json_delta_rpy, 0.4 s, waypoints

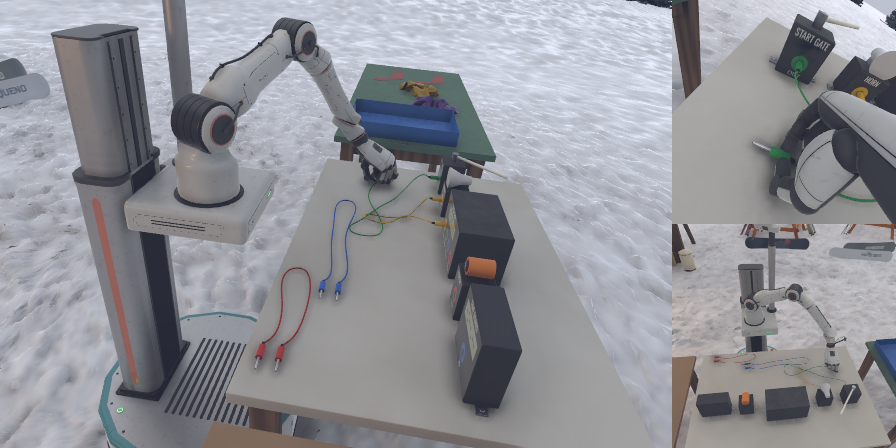R 489 596 -4, 3 17 -98, 99 -17 0, 0, tips 25 51 153, 27 81 155, 9 64 89, -14 61 79, -31 59 72. Base. Camera 459 -956 716, -6 86 -51, 99 12 8

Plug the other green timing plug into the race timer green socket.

{"arm": {"position": {"x": 2.9, "y": -16.4, "z": 45.7}, "rotation": {"roll": -0.1, "pitch": 0.0, "yaw": -0.5}, "thumb": {"thumb_x": -0.2, "thumb_y": 5.2, "thumb_z": -0.7}, "index": {"index_x": 0.2, "index_y": -4.9, "index_z": -1.3}, "middle": {"middle_x": 0.0, "middle_y": 0.0, "middle_z": -1.0}, "ring": {"ring_x": -1.0, "ring_y": 1.0, "ring_z": -1.0}, "little": {"little_x": 0.6, "little_y": -0.1, "little_z": 0.0}}, "base": {"forward": -0.1, "left": -0.1, "turn_left": 0.0}}
